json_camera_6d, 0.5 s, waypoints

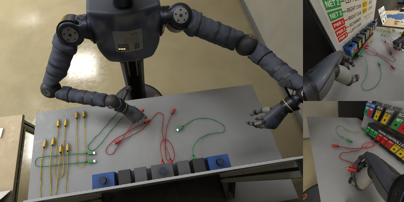R -58 71 1124, 27 8 96, 75 61 -26, 3, tips 18 33 106, 18 59 108, 6 44 63, -10 42 56, -22 42 52. L 442 77 857, -42 15 90, 49 -79 36, 15, tips 15 -25 124, 15 -68 125, 7 -43 74, -10 -40 66, -22 -39 60. Base. Camera 1108, 1 -41 -91
{"right": {"position": [-0.058, 0.071, 1.124], "rotation": [0.606, -0.789, -0.102, 0.750, 0.609, -0.259], "gripper": 0.003, "thumb": [0.018, 0.033, 0.106], "index": [0.018, 0.059, 0.108], "middle": [0.006, 0.044, 0.063], "ring": [-0.010, 0.042, 0.056], "little": [-0.022, 0.042, 0.052]}, "left": {"position": [0.442, 0.077, 0.857], "rotation": [-0.765, -0.590, -0.259, 0.492, -0.794, 0.358], "gripper": 0.015, "thumb": [0.015, -0.025, 0.124], "index": [0.015, -0.068, 0.125], "middle": [0.007, -0.043, 0.074], "ring": [-0.010, -0.040, 0.066], "little": [-0.022, -0.039, 0.060]}, "base": [0.000, 0.000, 0.000]}

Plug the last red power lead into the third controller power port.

{"right": {"position": [-0.048, 0.082, 1.077], "rotation": [0.811, -0.546, -0.208, 0.502, 0.833, -0.232], "gripper": 0.000, "thumb": [0.018, 0.038, 0.104], "index": [0.019, 0.052, 0.105], "middle": [0.006, 0.045, 0.062], "ring": [-0.011, 0.042, 0.056], "little": [-0.021, 0.041, 0.052]}, "left": {"position": [0.442, 0.077, 0.858], "rotation": [-0.765, -0.590, -0.259, 0.491, -0.794, 0.358], "gripper": 0.015, "thumb": [0.015, -0.024, 0.124], "index": [0.015, -0.068, 0.125], "middle": [0.007, -0.043, 0.074], "ring": [-0.010, -0.040, 0.066], "little": [-0.021, -0.039, 0.060]}, "base": [0.000, 0.000, 0.000]}
